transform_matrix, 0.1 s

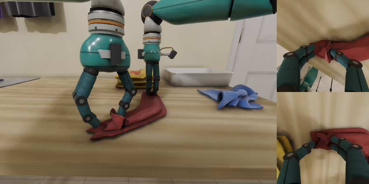R 597 -44 814, -6 0 -100, -100 -2 6, 42, tips 0 -30 146, 12 29 147, -12 29 147. L 406 62 813, -3 5 -100, 57 -82 -6, 41, tips 0 30 146, 12 -29 147, -12 -29 147. Base. Head 0 17. Camera 185 0 927, 96 0 -30, 0 -100 0
right matrix: 0.018 -0.998 -0.056 0.597 -1.000 -0.019 0.003 -0.044 -0.004 0.056 -0.998 0.814; gripper: 0.042; thumb: 0.000 -0.030 0.146; index: 0.012 0.029 0.147; middle: -0.012 0.029 0.147
left matrix: 0.820 0.571 -0.034 0.406 0.572 -0.818 0.052 0.062 0.002 -0.062 -0.998 0.813; gripper: 0.041; thumb: 0.000 0.030 0.146; index: 0.012 -0.029 0.147; middle: -0.012 -0.029 0.147
base: 0.000 0.000 0.000
head: 0.000 0.300

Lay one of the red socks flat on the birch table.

right matrix: 0.018 -0.998 -0.056 0.598 -1.000 -0.018 0.003 -0.044 -0.004 0.056 -0.998 0.821
left matrix: 0.820 0.571 -0.034 0.404 0.572 -0.818 0.052 0.063 0.002 -0.062 -0.998 0.819
